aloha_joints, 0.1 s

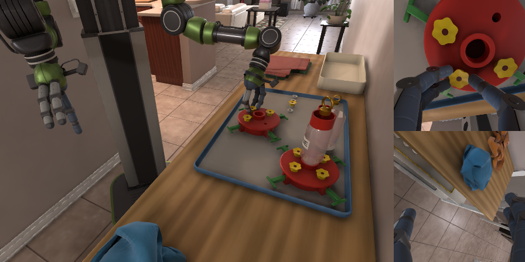R joints -8 -7 118 7 -111 8, 492 -149 229, 64 11 -76, 77 -4 64, 126, tips 0 -75 146, 12 74 147, -12 74 147. L joints 49 -3 89 36 -102 68, 342 429 66, -1 2 -100, 41 -91 -2, 23, tips 0 21 146, 12 -18 147, -12 -19 147. Torso joints 839. Base. Camera 1016 -7 510, -78 25 -57, 33 94 -5
[0.854, -0.057, 1.556, 0.620, -1.774, 1.182, 0.18, 0.000, 0.021, 0.146, 0.012, -0.018, 0.147, -0.012, -0.019, 0.147, -0.136, -0.121, 2.068, 0.117, -1.933, 0.134, 1.00, 0.000, -0.075, 0.146, 0.012, 0.074, 0.147, -0.012, 0.074, 0.147, 0.839, 0.000, 0.000, 0.000]

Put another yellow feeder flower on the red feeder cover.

[0.854, -0.060, 1.558, 0.621, -1.770, 1.188, 0.21, 0.000, 0.024, 0.146, 0.012, -0.021, 0.147, -0.012, -0.022, 0.147, -0.136, -0.121, 2.068, 0.117, -1.933, 0.134, 1.00, 0.000, -0.075, 0.146, 0.012, 0.074, 0.147, -0.012, 0.074, 0.147, 0.839, 0.000, 0.000, 0.000]
